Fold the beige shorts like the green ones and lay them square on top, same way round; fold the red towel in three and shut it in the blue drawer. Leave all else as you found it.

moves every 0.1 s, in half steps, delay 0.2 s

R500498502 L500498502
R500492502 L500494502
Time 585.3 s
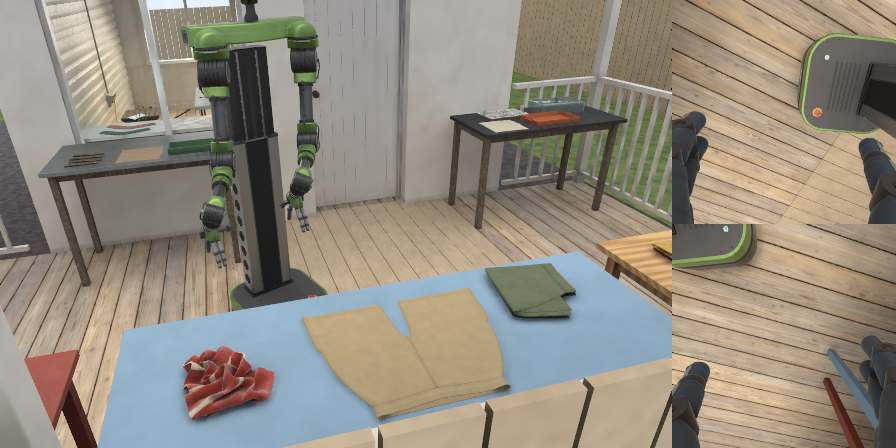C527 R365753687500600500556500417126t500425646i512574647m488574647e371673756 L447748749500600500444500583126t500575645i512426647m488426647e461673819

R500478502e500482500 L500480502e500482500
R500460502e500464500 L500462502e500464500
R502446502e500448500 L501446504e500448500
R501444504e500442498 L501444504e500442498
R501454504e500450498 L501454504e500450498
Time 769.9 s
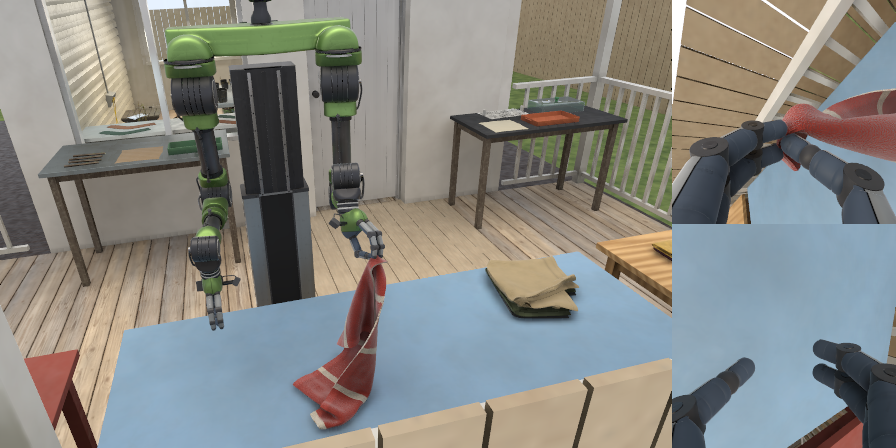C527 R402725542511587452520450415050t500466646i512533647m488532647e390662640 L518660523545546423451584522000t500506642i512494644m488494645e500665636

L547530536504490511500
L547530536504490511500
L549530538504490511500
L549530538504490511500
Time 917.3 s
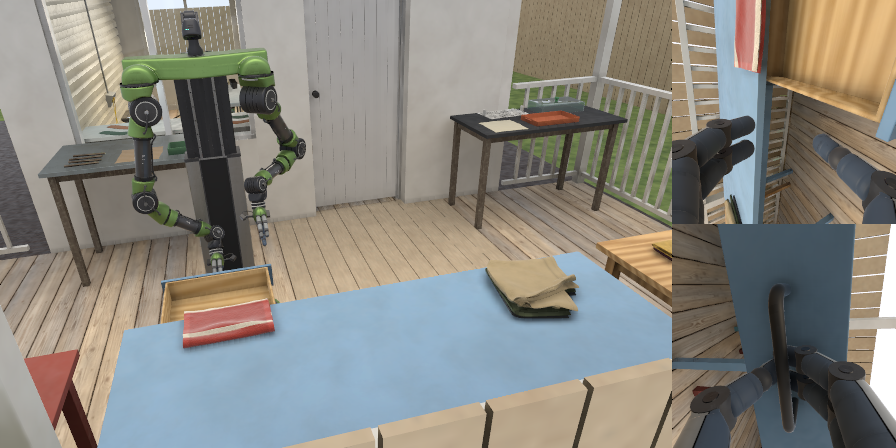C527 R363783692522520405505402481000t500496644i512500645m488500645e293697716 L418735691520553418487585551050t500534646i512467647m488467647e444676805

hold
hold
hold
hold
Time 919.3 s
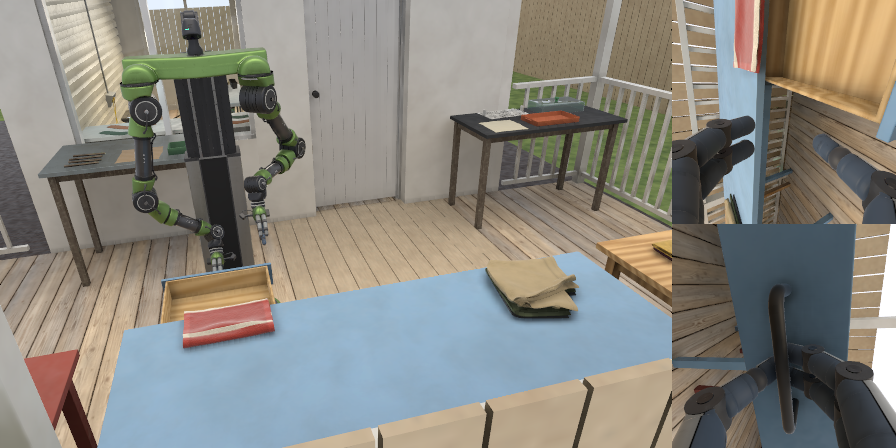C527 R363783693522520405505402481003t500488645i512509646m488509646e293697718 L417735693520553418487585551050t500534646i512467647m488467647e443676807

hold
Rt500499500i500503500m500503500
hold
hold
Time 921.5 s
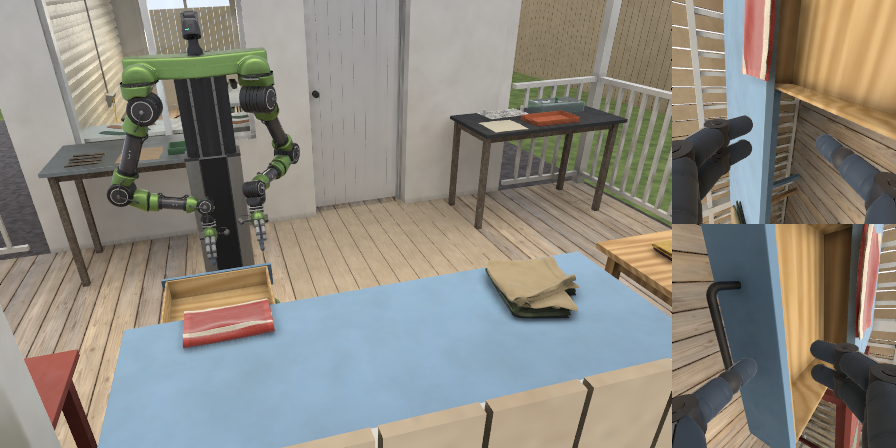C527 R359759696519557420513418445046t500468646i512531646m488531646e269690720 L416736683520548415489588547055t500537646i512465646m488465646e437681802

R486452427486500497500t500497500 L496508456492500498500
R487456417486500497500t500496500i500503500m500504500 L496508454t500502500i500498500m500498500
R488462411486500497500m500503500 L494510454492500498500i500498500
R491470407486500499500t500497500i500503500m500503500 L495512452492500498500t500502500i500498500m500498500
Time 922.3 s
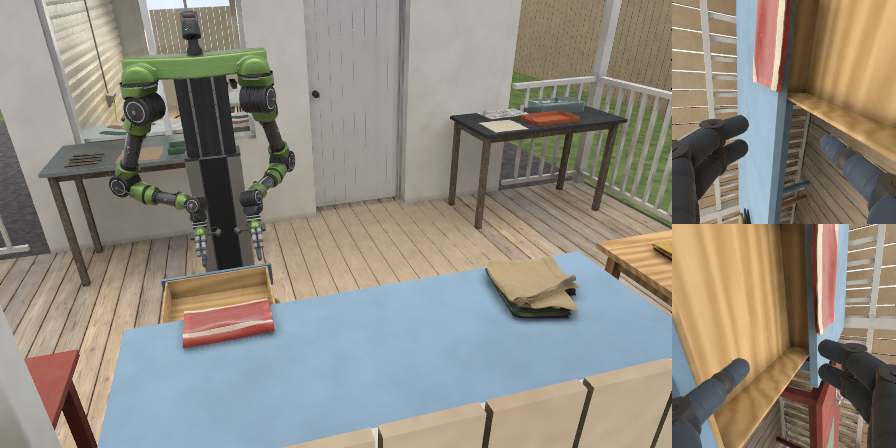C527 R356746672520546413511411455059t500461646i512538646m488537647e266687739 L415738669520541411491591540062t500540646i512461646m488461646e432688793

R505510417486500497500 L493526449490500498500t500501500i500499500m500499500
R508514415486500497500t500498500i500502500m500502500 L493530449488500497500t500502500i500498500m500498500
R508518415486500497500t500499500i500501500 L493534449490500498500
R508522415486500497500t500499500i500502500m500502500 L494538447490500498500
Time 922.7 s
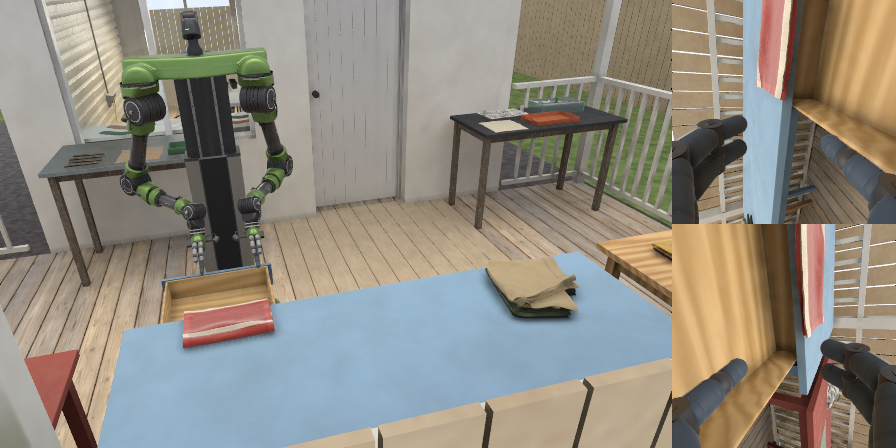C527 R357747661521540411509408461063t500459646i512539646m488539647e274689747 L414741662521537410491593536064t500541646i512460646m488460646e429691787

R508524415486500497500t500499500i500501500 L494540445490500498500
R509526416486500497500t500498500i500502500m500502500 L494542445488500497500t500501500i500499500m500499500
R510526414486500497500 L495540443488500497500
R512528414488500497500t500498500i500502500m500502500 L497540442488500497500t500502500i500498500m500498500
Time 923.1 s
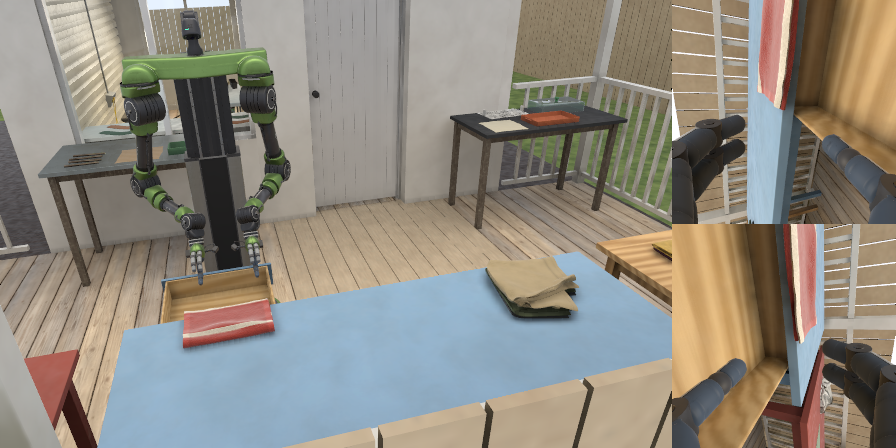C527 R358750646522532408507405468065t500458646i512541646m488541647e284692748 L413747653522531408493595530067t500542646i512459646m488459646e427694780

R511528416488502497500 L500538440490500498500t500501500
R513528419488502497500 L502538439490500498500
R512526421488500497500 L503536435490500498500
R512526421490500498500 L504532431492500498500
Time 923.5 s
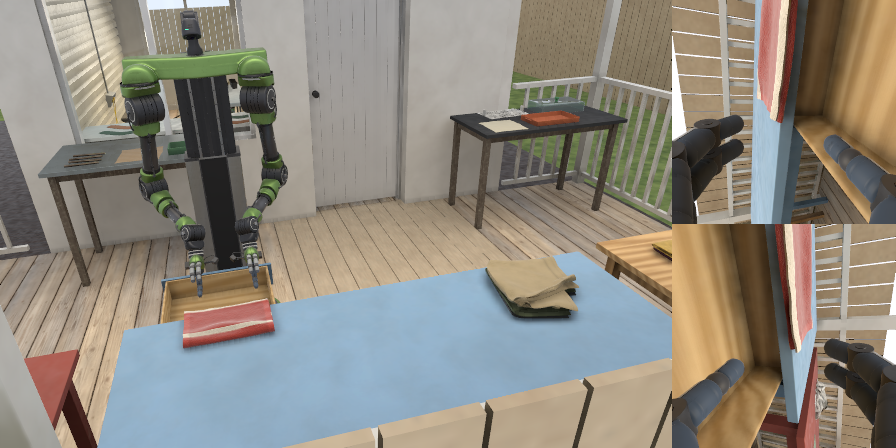C527 R360754635522527406506404474069t500456646i512542646m488543647e294696744 L412753645522526406494597525069t500544646i512458646m488458646e424696772

R512526423492500498500 L507530428492500498500
R513528425494500499500 L510528424494500499500
R512526431494500499500 L509526428494500499500
R512524439494500499500 L509522434
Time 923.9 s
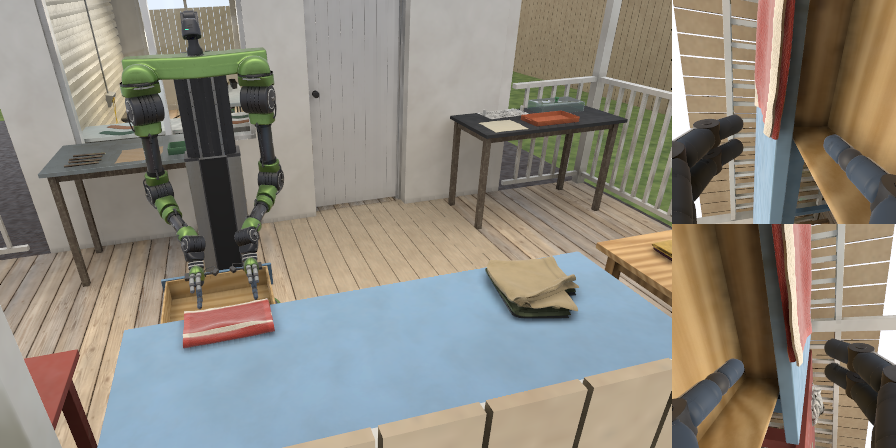C527 R362758621522521405505402480069t500456646i512543646m488543647e302698737 L413759633523521405495598520070t500544646i512457646m488457646e420698762

R509518453 L508518447496500499500
R508512465 L506512458
R503506478498500500500 L504506474
hold
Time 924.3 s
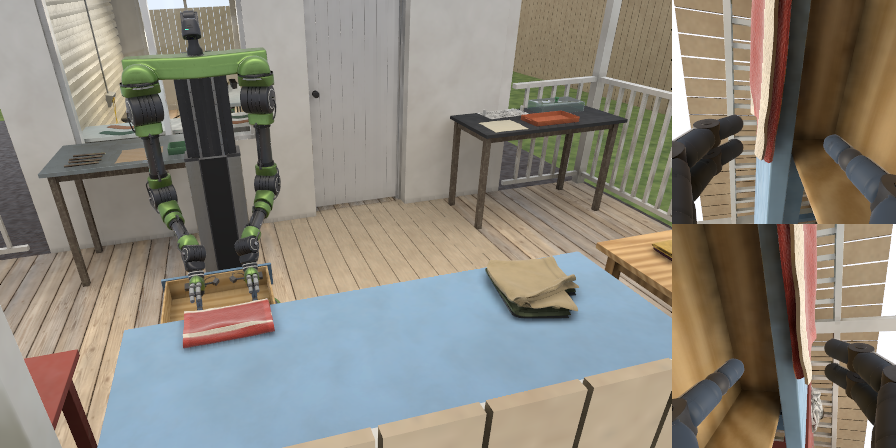C527 R364762611522518404504402483069t500456646i512543646m488543647e308699728 L415762623523518404496598518070t500544646i512457646m488457646e418699751

L501500496
hold
R501500502
hold
hold
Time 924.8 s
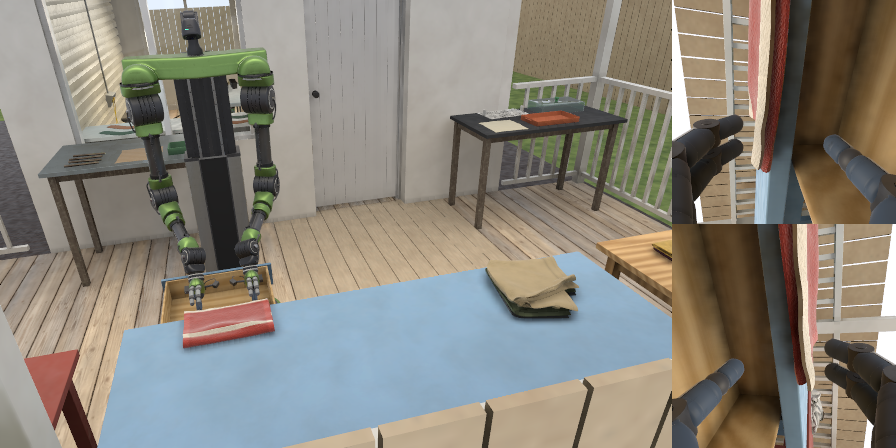C527 R364763609522517404504401483069t500456646i512543646m488543647e310699726 L415763620523518404496598517070t500544646i512457646m488457646e417699748

L500498502
R500498502
hold
R499498504 L499498504
R499498504
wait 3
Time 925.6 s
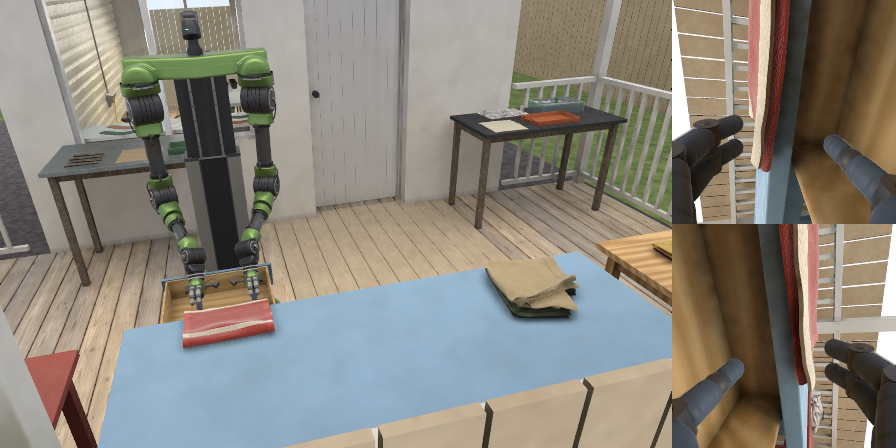C527 R364763610522517404504401483069t500456646i512543646m488543647e310699726 L415763620523518404496598517070t500544646i512457646m488457646e417699748

R500498498 L500498498
R502498492 L501498494
R503498486 L503498488
R505498481 L504498484
R506500475 L505498479
R507498469 L506498475498500500500
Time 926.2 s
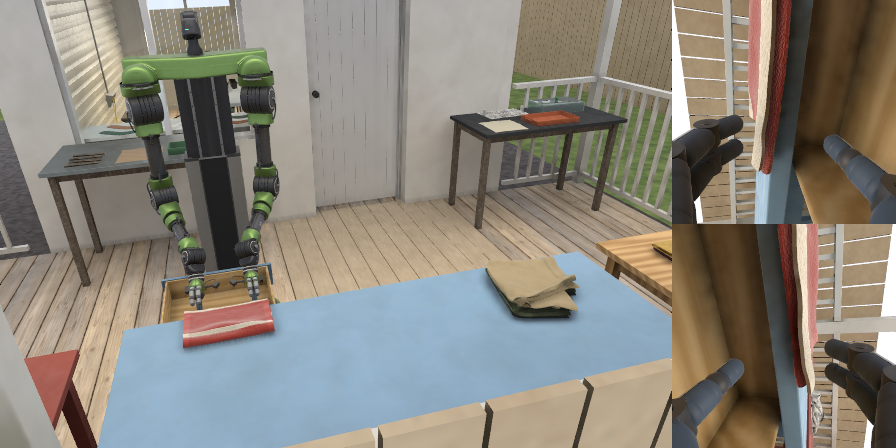C527 R364763608522517404504401483069t500456646i512543646m488543647e310699725 L415763619523518404496598517070t500544646i512457646m488457646e417699747

R510498465 L507498471
R508500465 L507500469
R508500465 L507500469
R508500465 L508500467
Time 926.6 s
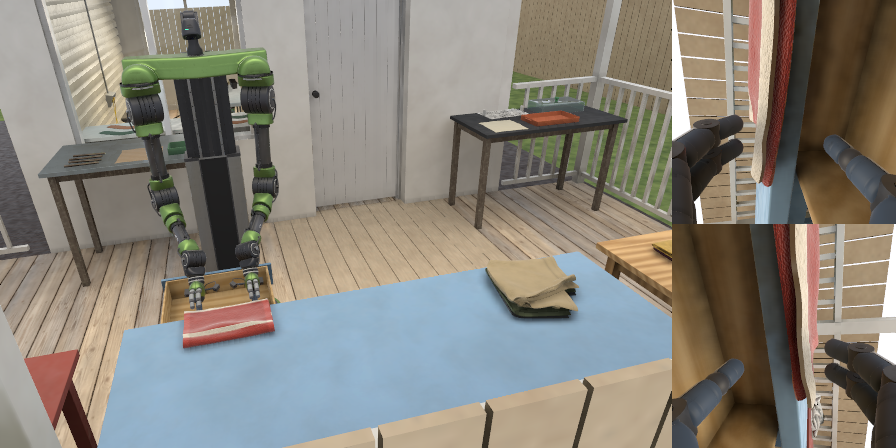C527 R365763604523517404504401483069t500456646i512543646m488543647e313699721 L416763615523517404496599517070t500544646i512457646m488457646e416699743

R508500465 L507500469500502500500
R508500465 L507500469
R509502463 L508502467
R509504463 L508504467
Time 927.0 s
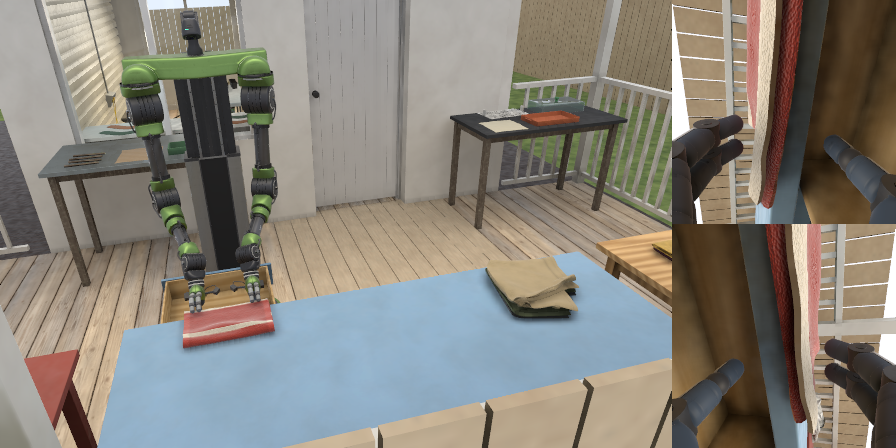C527 R367763598522517404504401483069t500456646i512543646m488543647e315698716 L417763610522517404496599517070t500544646i512457646m488457646e416698738

R507508471 L506508473
R505512481 L504512482
R504514491 L502514492
R502514499 L500514498
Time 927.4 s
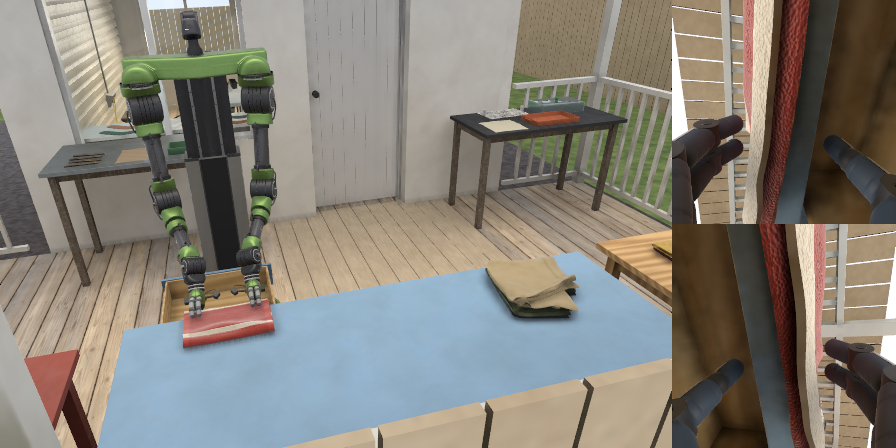C527 R368764592522517404504401483069t500456646i512543646m488543647e318697711 L418764605522517404496599517070t500544646i512457646m488457646e416697733

hold
hold
hold
hold
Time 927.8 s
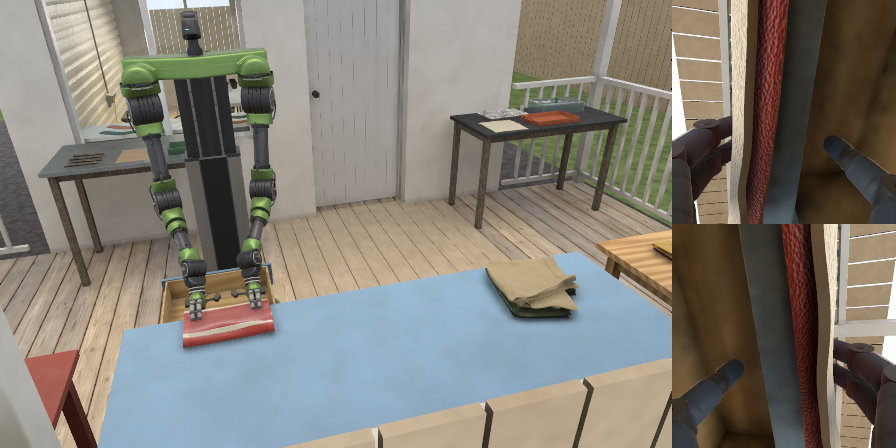C527 R368766592522517404504401483069t500456646i512543646m488543647e320697708 L419766604522517404496599517070t500544646i512457646m488457646e415697730

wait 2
R499498506 L499500504
R498498508 L498500508
R497500512 L498500510
R497500514 L497498514
R494500517 L497498514
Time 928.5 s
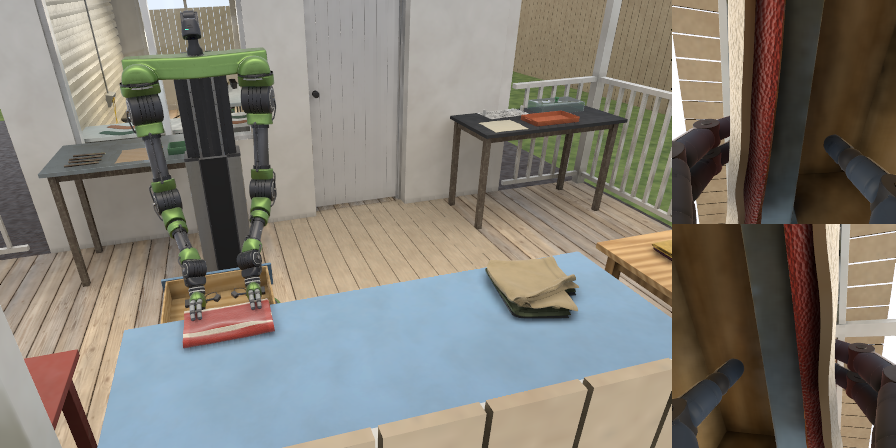C527 R368766592522517404504401483070t500456646i512543646m488543647e320697708 L419766605522517404496599517070t500544646i512457646m488457646e415697730

R493498519 L496498516
R493498519 L496498516
R495498519 L496500518500498500500
R496498518 L496500516
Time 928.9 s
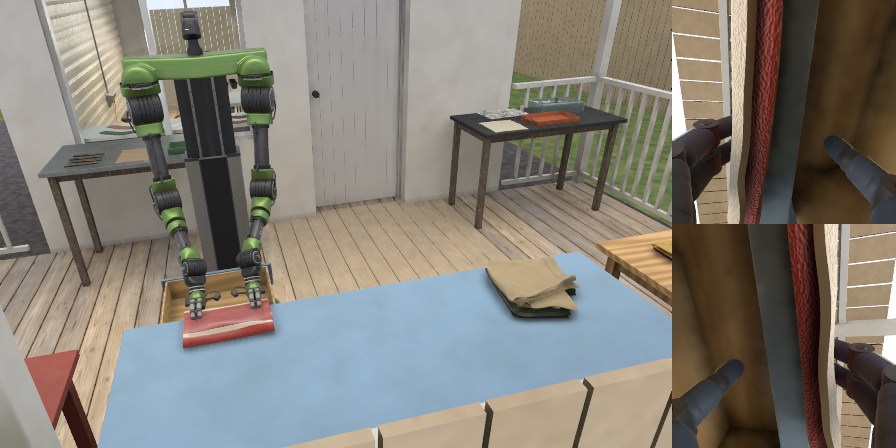C527 R368766594522517404504401483070t500456646i512543646m488543647e319697710 L418766606522517404496599517070t500544646i512457646m488457646e415697732

R496500518 L496500516
R495500519 L498498516
R496500518502500500500 L498498516
R496498516 L497498514
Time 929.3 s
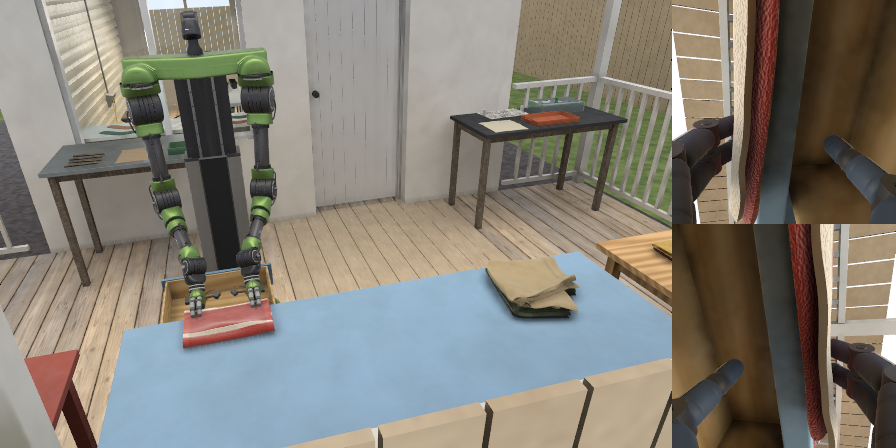C527 R367766596522517404504401483070t500456646i512543646m488543647e317698713 L418767608522517404496599517070t500544646i512457646m488457646e415697734

R497498512 L497498512
R498500510
R498500508 L499500506
hold
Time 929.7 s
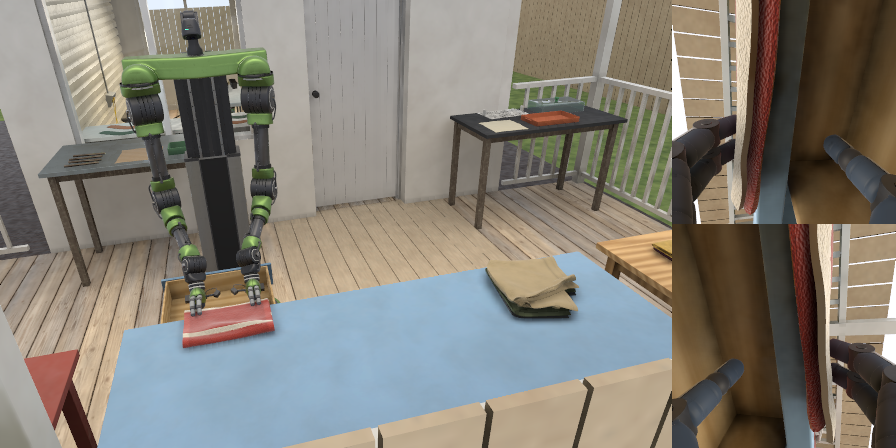C527 R367766599522518404504402482070t500456646i512543646m488543647e316698715 L417766610523517404496599517070t500544646i512457646m488457646e416698736

hold
Rm500499500
L500498502
hold
hold
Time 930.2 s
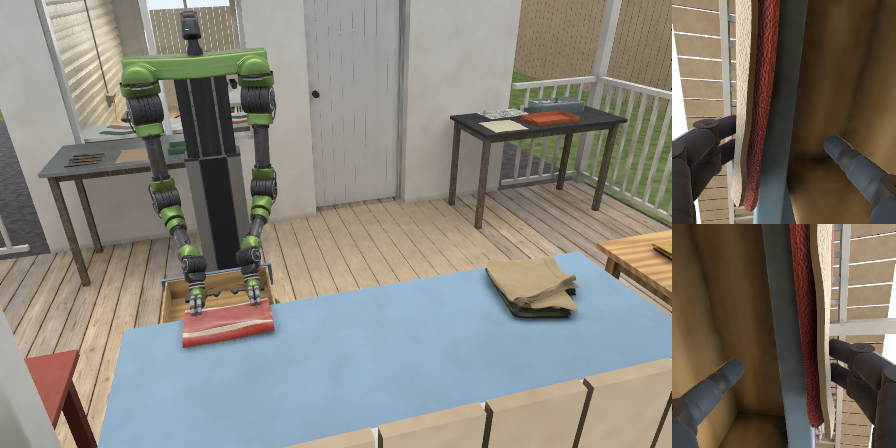C527 R366767599522518404504402482070t500456646i512543646m488543647e316698716 L417767611523517404496599517070t500544646i512457646m488457646e416698737

R500496500 L500496500
R500494498 L500494498
R501490494498500501500 L501490496
R502490490 L502490492500500502500
R503490486 L503490486
R504494482 L505494481
R505496479 L507496477
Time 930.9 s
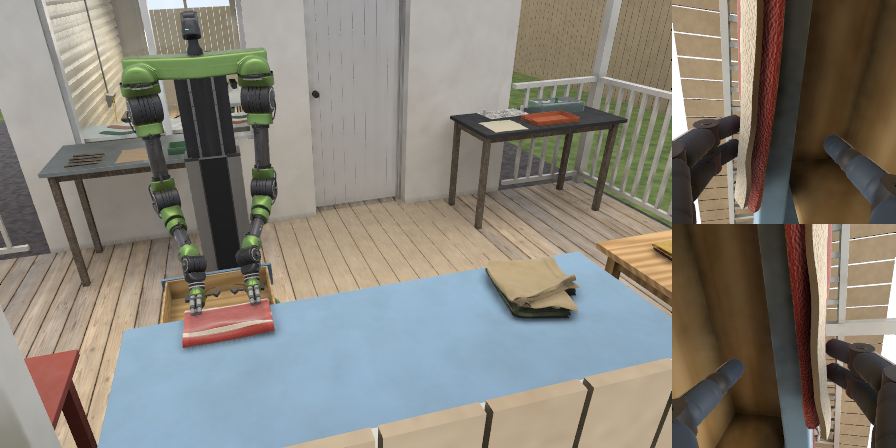C527 R367766599522518404504402483070t500456646i512543646m488543647e316698715 L417766610523517404496599517070t500544646i512457646m488457646e416698736

R505498477 L507498477
R505500479 L507500479
R504502484 L504500482
R502506490 L503506488
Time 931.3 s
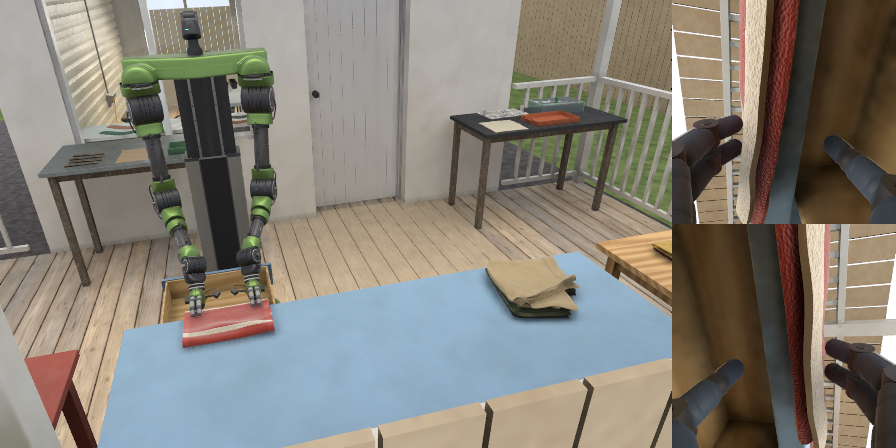C527 R367765596522517404505402483070t500456646i512543646m488543647e318698713 L418765607522517404495598517070t500544646i512457646m488457646e415697733

R501508494 L501510494
R500510498 L500510498
R500510500 L500510500
hold
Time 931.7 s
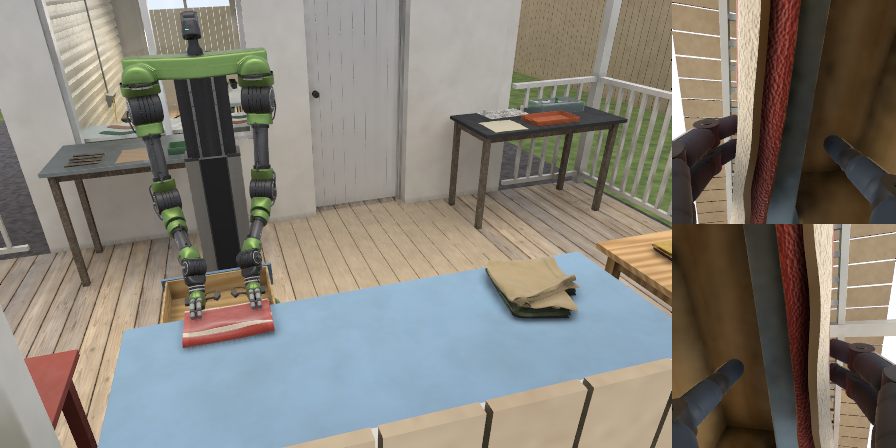C527 R368766593522517404505401483070t500456646i512543646m488543647e319697710 L419766605522517404495598517070t500544646i512457646m488457646e415697730

L500504502
R500502502
Ri500499500 Lm500501500
Li500501500
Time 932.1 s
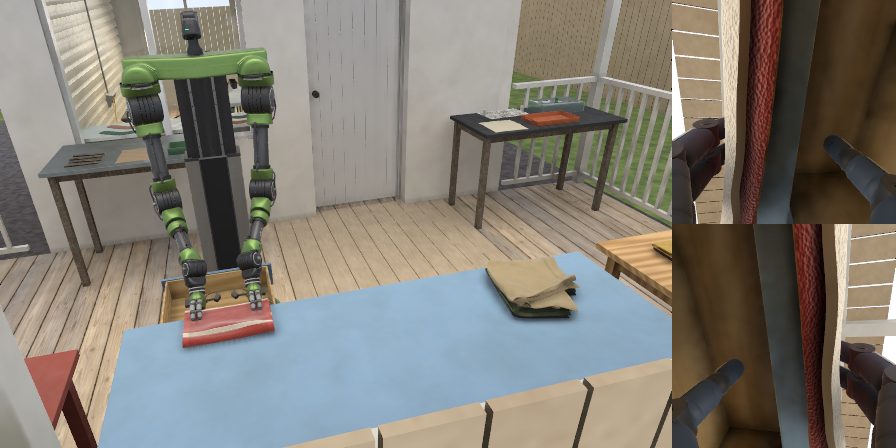C527 R368767593522517404505401483070t500456646i512544646m488543646e319697709 L419767604522517404495599517070t500544646i512456646m488456646e415696729

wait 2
Ri500498501 L499500504i500502501
R499498504 L499500506m500502501
R498498508m500498500 L498500508
R499500512i500497500 L497500512i500502500
R499500514 L497500514
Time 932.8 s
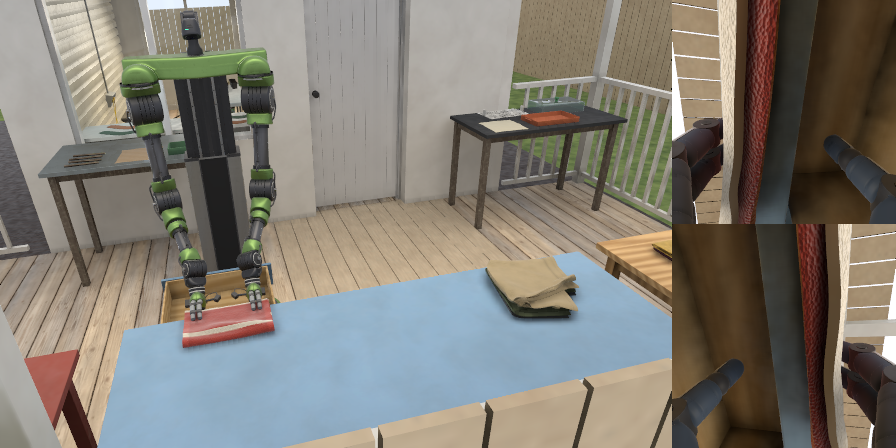C527 R368767593522517404505401483070t500456646i512544647m488544647e319697709 L419767605522517404495599517070t500544646i512456647m488456647e415696729

R496500518500500498500 L496500518
R495500519m500497500 L495498519500502498500
R495500519 L495498519i500503499m500503499
R496500518i500497499 L495500519
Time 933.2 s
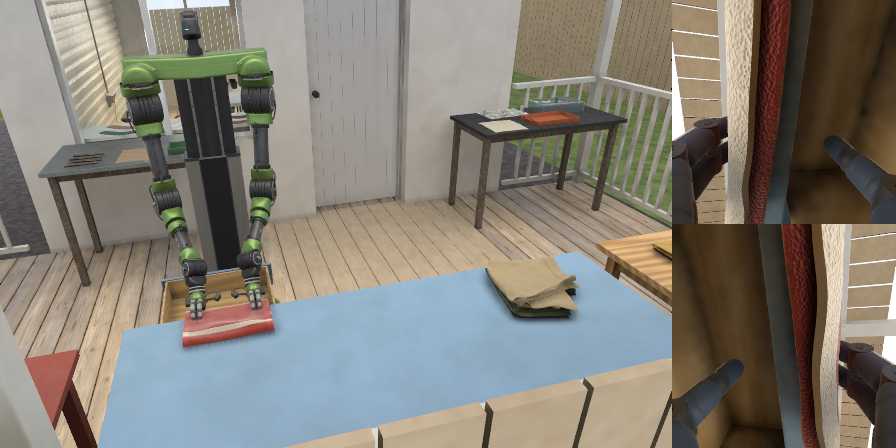C527 R368767594522517404505402483070t500456646i512543647m488544647e319697710 L418768606522517404495598517070t500544646i512456647m488456647e415697731

R496500518 L495500519
R496500518 L496500518
R496500516 L496500516
R497500514m500497500 L497500514
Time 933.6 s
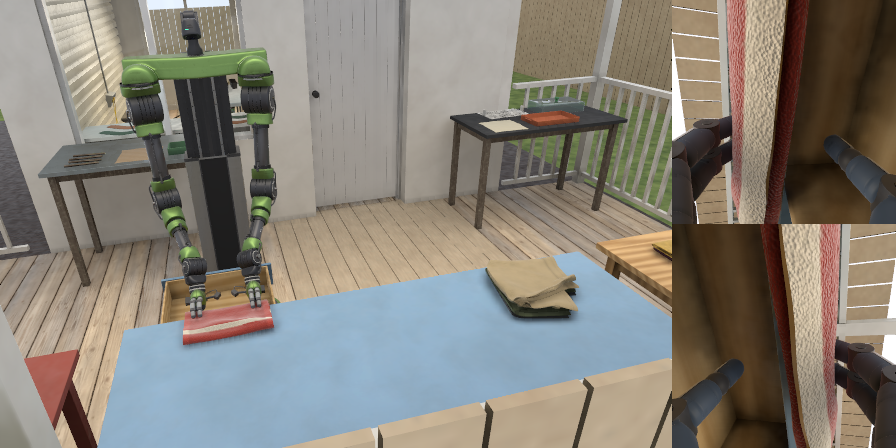C527 R367767597522517404504402483070t500456646i512543647m488544647e317698713 L418768609522518404496598517070t500544646i512457646m488457647e415697734

R498500510
R498500508 L498500508m500503500
Rm500496500
Ri500497500
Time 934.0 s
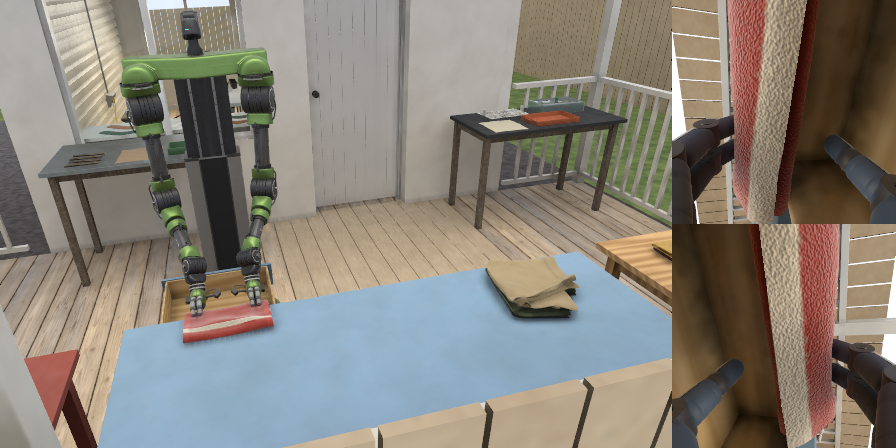C527 R367767599522517404504402483070t500456646i512543646m488543647e317698715 L417768611522517404496598517070t500544646i512457646m488457646e416698736

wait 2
Li500503500
R500498502t500502500m500497500 L500496502502500500500t500498500
R499496504502502500500t500507500i500494500m500495500 L500494502t500493499i500506500m500505500
R499492504504502501500t500501500i500499500m500499500 L500490502504498501500t500499500i500501500m500501500
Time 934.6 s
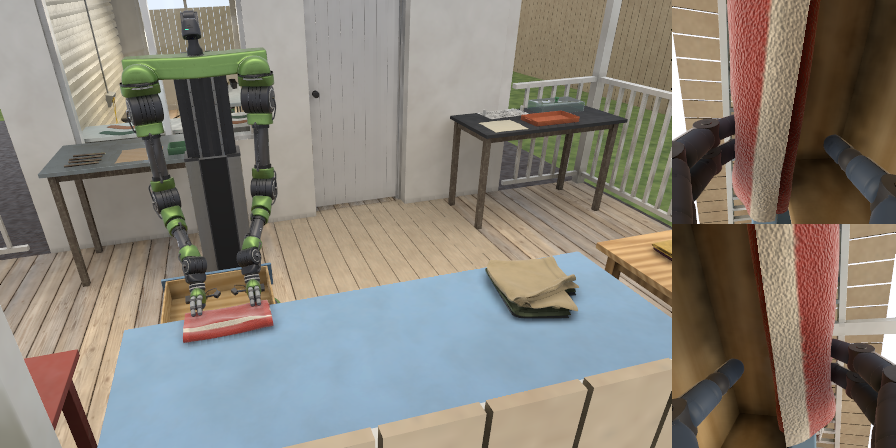C527 R367767599522517404504401483070t500456646i512543646m488543647e316698715 L417768611522517404496598517070t500544646i512457646m488457647e416698736

R499490506506502501500t500509499i500492500m500492500 L499488504504498501500t500491499i500508500m500508500
R499488506506500501500t500503500i500497500m500497500 L499488504506498501500t500497500i500503500m500503500
R499488504506500501500i500495500m500495500 L499486504506500501500t500498500i500505500m500505500
R499488504t500502500i500495500m500495500 L499488504506500501500t500499501i500505500m500505500
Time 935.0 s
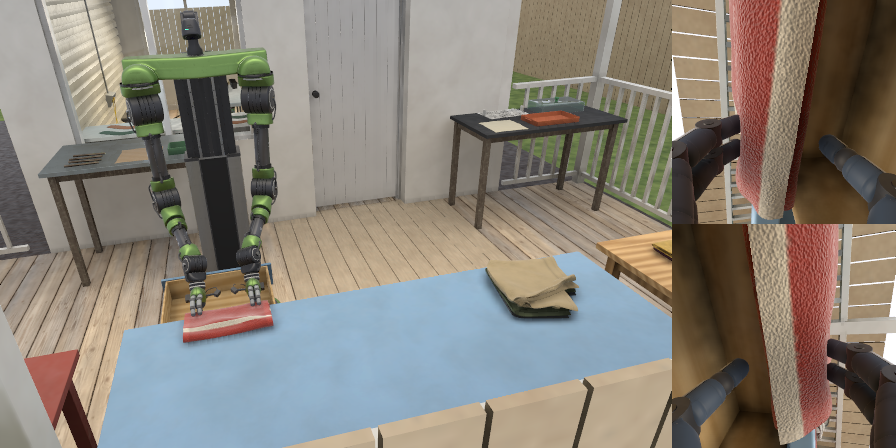C527 R366767600522519404504402481060t500463645i512540647m488541647e316698716 L417767611522519404496598519060t500537645i512460647m488460647e416698737

R500486502504500501500t500502500 L499486504
R499486504506500501500t500504500i500495500m500495500 L499488504504500501500t500496500i500505500m500505500
R499488504i500495500m500495500 L499488504504500501500i500505500m500505500
R501488504506500501500t500504500i500495500m500495500 L499488504506500501500t500495500i500505500m500505500
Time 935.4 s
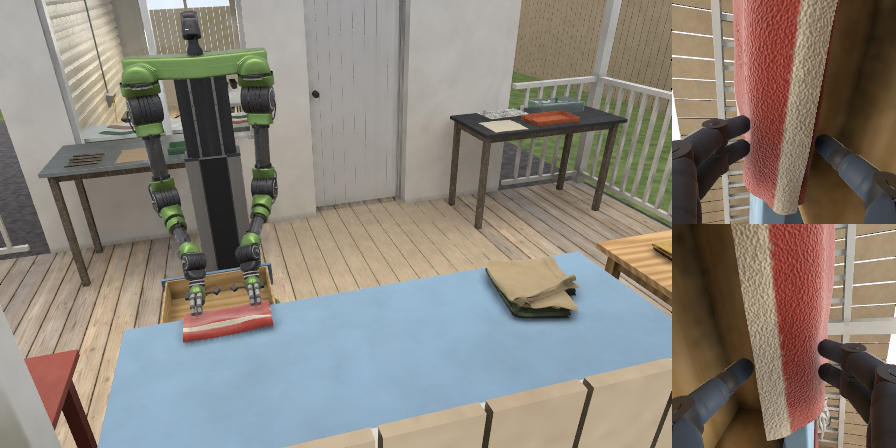C527 R366765600521522405505402479054t500465645i512537647m488537647e315698717 L417765612522522405495597522055t500535646i512464647m488464647e416698738

R499488504t500503500i500495500m500495500 L499488504506500501500i500505500m500505500
R499488504506500501500t500505500i500495500m500494500 L499488504506500501500t500489497i500508498m500508498
R499488504i500494500m500494500 L499488504506500501500t500479493i500516496m500517496
R499488504506500501500t500511497i500491498m500491498 L499488504t500473490i500522494m500522494
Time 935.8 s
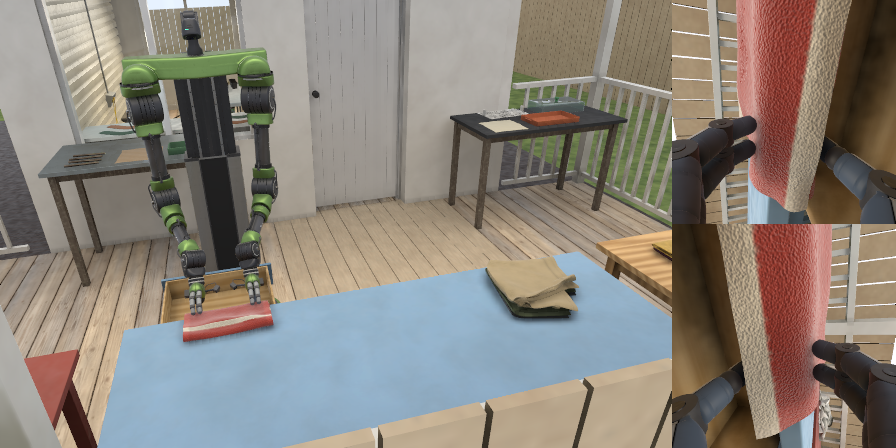C527 R366763601521525406505403476045t500469646i512532647m488532647e315698717 L417763612522525406494597525044t500530646i512469647m488469647e416698739

R499488504506500501500t500521493i500484495m500484495 L499488504506500501500m500518495
R499490504t500527489i500479493m500479493 L499490506t500489497i500514497m500514497
R499492504506500501500t500519492i500483495m500483495 L499494506506500501500t500498501i500509498m500509498
R499494504506500501500t500511496i500487496m500486496 L499496506506500501500t500500502i500507499m500507499
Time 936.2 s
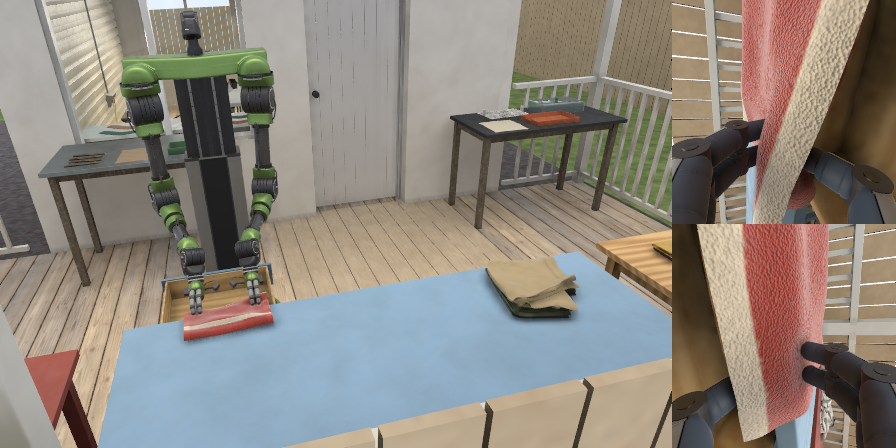C527 R366762601521528406506404473017t500485641i512520644m488520644e314698718 L417761612522528406494596527006t500507638i512483644m488484644e416698740

R499496506506500501500t500505500i500491498m500490498 L501496506506500501500t500501502i500505499m500505499
R499494506506500501500t500506499i500490498m500489497 L501494506506500501500
R499494506506500501500m500489497 L501494504506500501500t500499501i500505499
R499494506506500501500t500510496i500487496m500486495 L499494504506500501500t500493498i500509497m500509497
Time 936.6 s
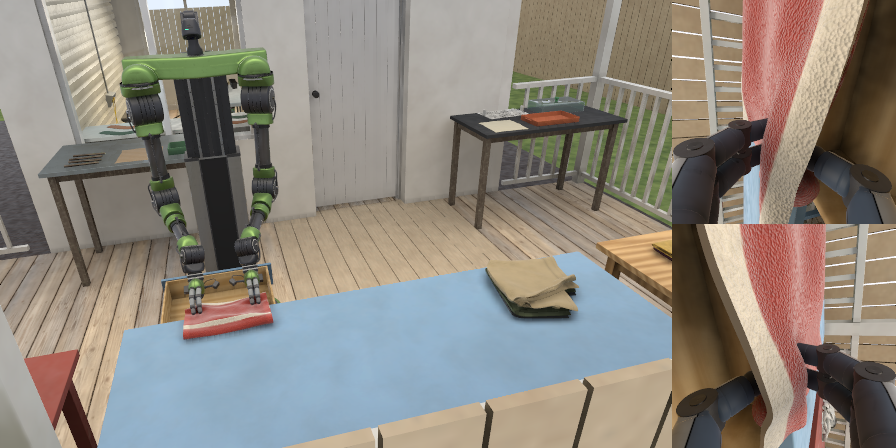C527 R366761601521530407507405470006t500492640i512515644m488516644e314699718 L417760613522531407493595530008t500509641i512484645m488485645e416698740

R499494506506500501500m500487496 L499492504506500501500t500491497i500511497m500510497
Rt500509497i500488496
Rt500507498i500489497m500490497 Lt500494498i500509498m500508498
R500498500502500500500t500506498i500491497m500491497 Lt500495499i500507498m500507498
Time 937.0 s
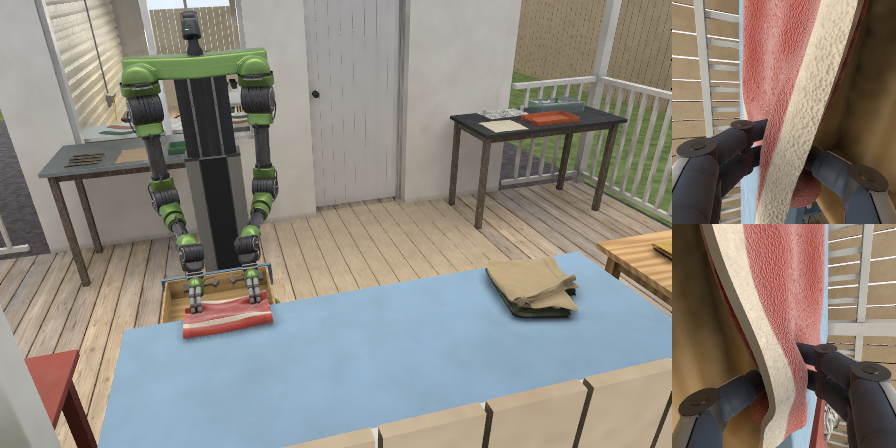C527 R366760602521533408507406468004t500493641i512514645m488513645e314699719 L417760613521534408492594533004t500508641i512486645m488487645e416698741

R500498500t500505499i500492498m500492498 Lt500497500i500506499m500505499
Rt500509496i500489496m500488496 Lt500492497i500510497m500509497
Rt500510495i500488495
Rt500510496
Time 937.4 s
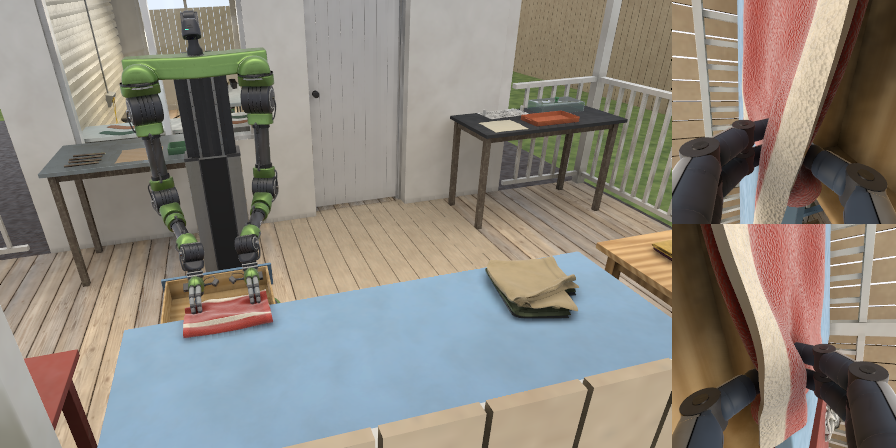C527 R366760602521534408507406467004t500492642i512513646m488513646e314699719 L417759613521534409492594533005t500508643i512486646m488487646e416698741

Rt500515492i500484493m500484493 Lt500486493i500515494m500514494
Rt500517492i500483493m500483493 Lt500483491i500517492m500516493
Rt500517491m500483492 Lt500482490i500518492m500517492
Lm500517492
Ri500483492m500482492
Li500518492
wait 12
R500494502 L500494502502500500500
R500488502502500500500 L499486504
R499478504 L499478504504500501500
R499470506504500501500 L499470506504500501500
R498460508504498501500 L498462510506500501500
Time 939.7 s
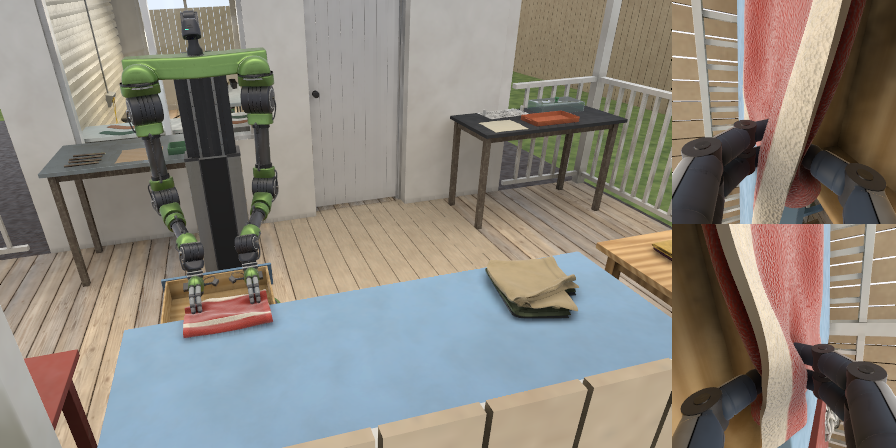C527 R366759602521534408507406466002t500493641i512512645m488512645e314699719 L417759614521535409492594534002t500507642i512488646m488488645e416698741

R498454510506498501500 L497454512506500501500
R495450511508500502500 L497450514506500501500
R495448513508500502500 L497448514506500501500
R492448515508500502500 L494446515508500502500
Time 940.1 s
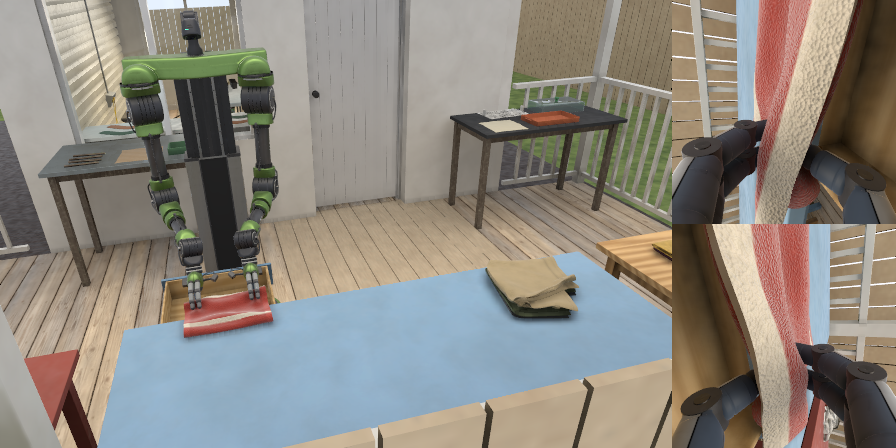C527 R366754603521537409508407464002t500493641i512512645m488512645e313699720 L416754615521537410492593537002t500507642i512488646m488488645e417699742

R492446517508500502500 L492446517508500502500
R488448518507500504500 L490448518508500502500
R485450521507500504500 L487450522508500502500
R482456525508500502500 L482456525508500502500
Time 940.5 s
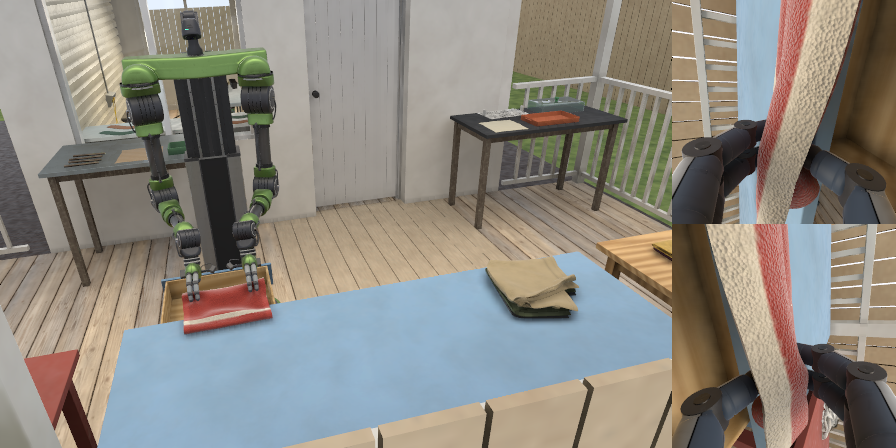C527 R365748604521540411509408461002t500493641i512512645m488512645e312699722 L416747616521541411491591540002t500507642i512488646m488488645e417699744

R479464528508500502500 L477462527510500502500
R475470529510500502500 L473470529510500502500
R472480530510500502500 L473480529510500502500
R474498523510500502500 L475498521508500502500
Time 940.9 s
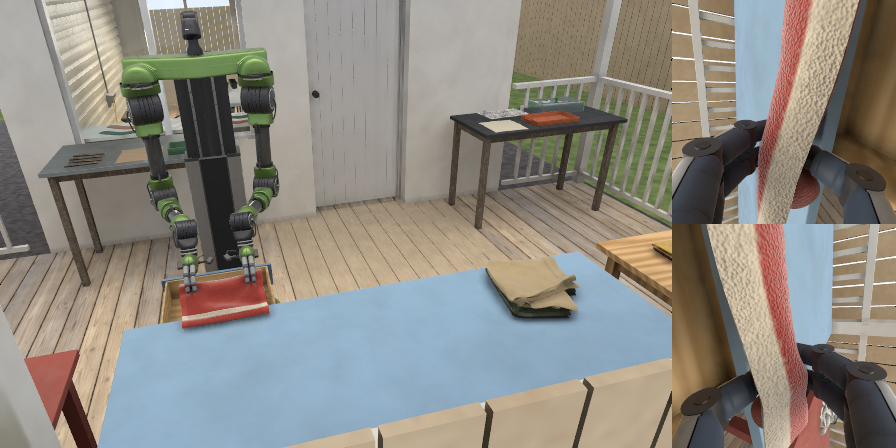C527 R363740608520544413510410457002t500493641i512512645m488512645e311699724 L414740619520545413490590543002t500507642i512488646m488488645e417699746

R478516513508500502500 L478516513508500502500
R483534504508500502500 L482536506508500502500
R485548501508500502500 L487548501510500502500
R488552499508500502500 L490554500
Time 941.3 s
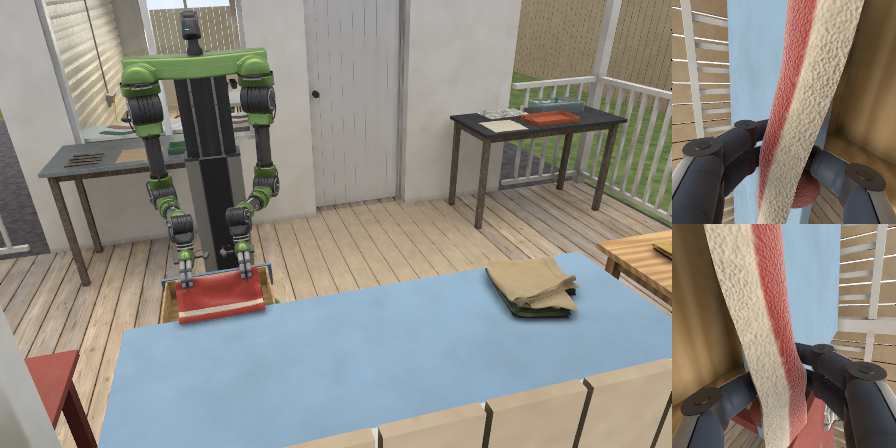C527 R359738612520549415511413452002t500493642i512512645m488512645e309699727 L409738623520549415489587548002t500507642i512488646m488488645e417699747

R492554500508500502500i500483493 L492552498507500504500m500517493
R492550498508500502500 L494550499507500504500
R494548499508500502500 L494548499508500502500
R494544499 L496546499506500501500
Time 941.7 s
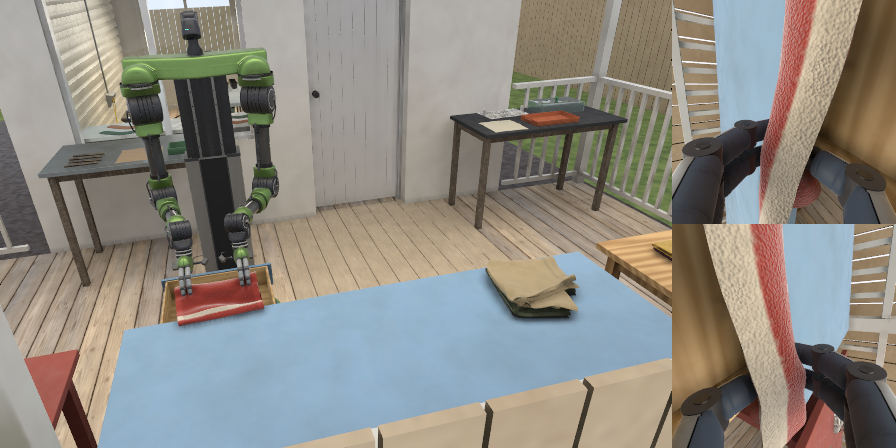C527 R357745611519552417512415449002t500493642i512512645m488512645e310699726 L408745623519553417488585551002t500507642i512488646m488488645e416699745

R496540499506500501500 L496540499506500501500
R498532500 L498532500
R500524500504500501500 L498522500504500501500
L500514500
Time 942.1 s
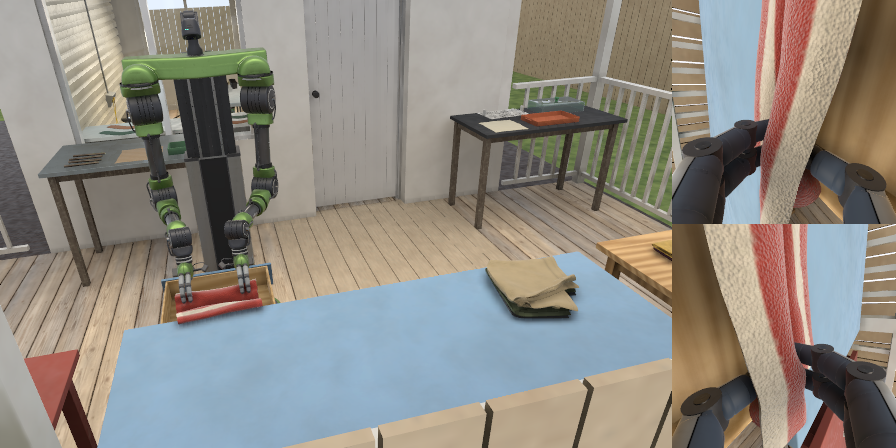C527 R356754611519556419513417446002t500493642i512512645m488512645e311699724 L407754623519556419487583555002t500507642i512488646m488489645e416699742

hold
R500502502
hold
hold
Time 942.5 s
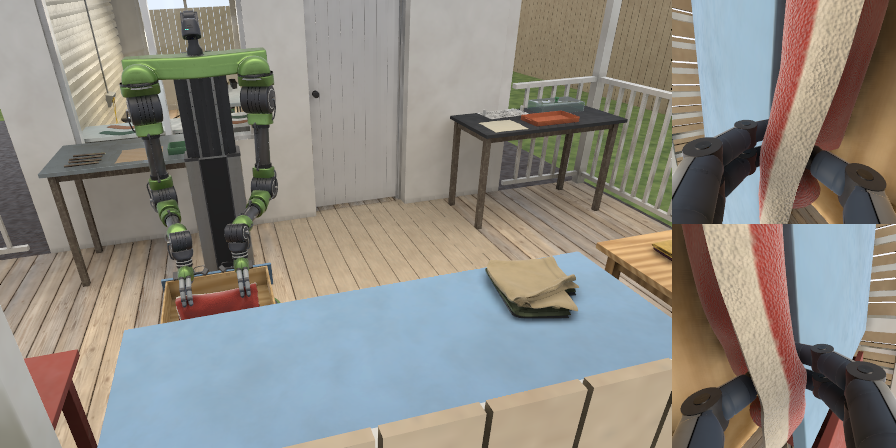C527 R356757611519557420513418444002t500493642i512512645m488512645e311699723 L406757622519557420487582556002t500507642i512488646m488489645e416698741

hold
hold
hold
hold
